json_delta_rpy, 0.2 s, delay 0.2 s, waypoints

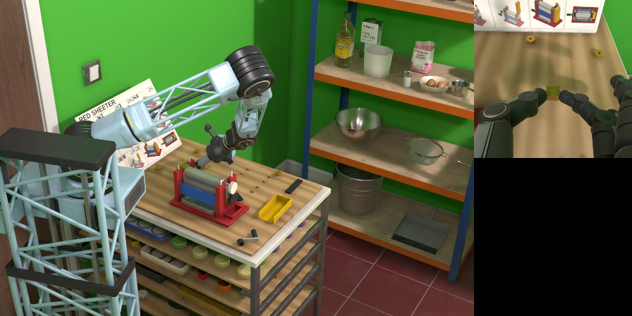R 660 -139 85, 30 64 -70, 92 -39 4, 18, tips 0 -22 175, 30 96 176, 0 19 177, -30 103 174. Base. Camera -1330 -820 1347, 83 23 -51, 27 -96 0

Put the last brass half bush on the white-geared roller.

{"arm": {"position": {"x": 0.0, "y": 0.0, "z": 110.0}, "rotation": {"roll": -0.1, "pitch": 0.9, "yaw": -0.4}, "grip": 0.02, "thumb": {"thumb_x": 0.0, "thumb_y": 9.6, "thumb_z": -3.5}, "index": {"index_x": 0.0, "index_y": -0.8, "index_z": -0.1}, "middle": {"middle_x": 0.0, "middle_y": -14.5, "middle_z": -5.2}, "ring": {"ring_x": 0.0, "ring_y": 5.0, "ring_z": -3.4}}, "base": {"forward": 0.1, "left": 0.0, "turn_left": 0.0}}
